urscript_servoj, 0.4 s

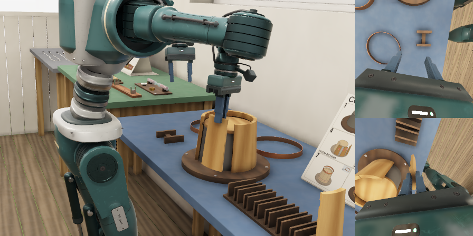R joints 88 74 -101 140 -96 86 129, 275 -265 1010, -8 -3 -100, -89 -45 9, 11. L joints 91 62 -99 114 -82 73 -53, 401 219 1023, -4 -25 -97, -98 22 -1, 61. Torso joints 492. Base. Camera -355 -1211 1330, 45 85 -28, 89 -45 4
servoj([1.5422, 1.2943, -1.7609, 2.4372, -1.6831, 1.4993, 2.2559]) # right
rq_move(230) # right
servoj([1.5839, 1.0827, -1.7305, 1.9933, -1.4303, 1.2664, -0.9223]) # left
rq_move(115) # left
set_torso([0.492])
set_base([0.000, 0.000, 0.0000])

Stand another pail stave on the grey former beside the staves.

servoj([1.5389, 0.9175, -1.7917, 2.3909, -1.6676, 1.4293, 2.9002]) # right
rq_move(255) # right
servoj([1.5910, 1.0835, -1.7271, 1.9951, -1.4237, 1.2739, -0.9207]) # left
set_torso([0.489])
